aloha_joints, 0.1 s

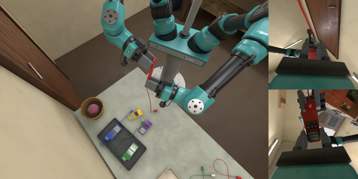R joints -11 26 92 63 56 42, 605 -35 376, 17 94 -29, -87 0 -50, 39. L joints -7 43 85 78 72 26, 644 -13 297, 1 -100 1, 87 2 50, 25. Camera 913 73 805, -37 -23 -90, -48 88 -3
[-0.123, 0.742, 1.479, 1.370, 1.257, 0.447, 0.26, -0.190, 0.450, 1.610, 1.097, 0.982, 0.736, 0.41]

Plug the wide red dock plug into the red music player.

[-0.120, 0.752, 1.471, 1.372, 1.266, 0.441, 0.16, -0.191, 0.453, 1.611, 1.094, 0.974, 0.736, 0.30]
